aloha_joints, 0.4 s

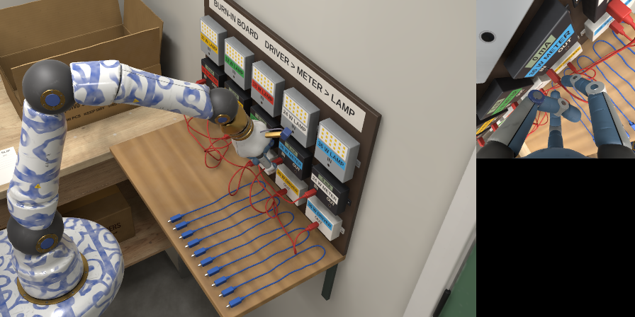R joints -9 12 -23 104 21 34 140, 598 -79 173, 54 0 -84, -82 -24 -52, 28, tips 0 28 102, 17 9 147, -17 9 147. Torso joints 527. Base. Camera 25 -831 1053, 40 61 -68, 85 -53 2
[-0.152, 0.214, -0.401, 1.812, 0.363, 0.600, 2.435, 0.20, 0.000, 0.028, 0.102, 0.017, 0.009, 0.147, -0.017, 0.009, 0.147, 0.527, 0.000, 0.000, 0.000]

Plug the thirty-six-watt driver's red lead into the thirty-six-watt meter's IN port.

[-0.172, 0.241, -0.426, 1.831, 0.420, 0.546, 2.623, 0.20, 0.000, 0.028, 0.102, 0.017, 0.010, 0.147, -0.017, 0.009, 0.146, 0.527, 0.000, 0.000, 0.000]
